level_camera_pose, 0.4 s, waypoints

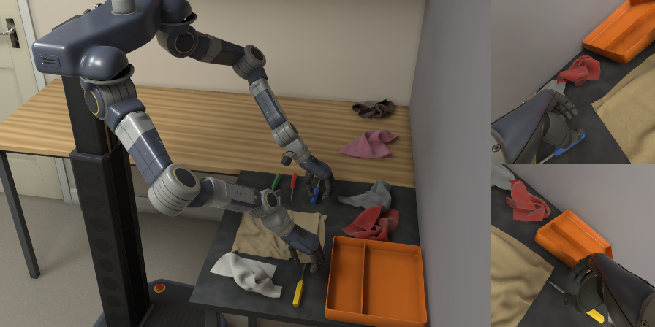R 154 1081 1177, 4 100 1, 98 -4 -18, 28, tips 15 25 124, 21 68 125, 4 69 125, -13 69 122, -28 71 109. L 226 1080 1500, 3 100 -2, -95 4 30, 25, tips 15 -27 124, 21 -67 125, 4 -68 126, -12 -69 122, -28 -71 109. Base. Camera 1129, -1 54 84, 100 1 0
R539770544504600501598496482028t500500500i500500500m500500500r500500500l500500500 L556770625503600498405504530025t500500500i500500500m500500500r500500500l500500500 B500500500

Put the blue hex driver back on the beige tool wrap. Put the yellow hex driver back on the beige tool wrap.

R534771529504600500597496478029m500500501 L557771637503600499404504526028t500502500i500499500m500499499
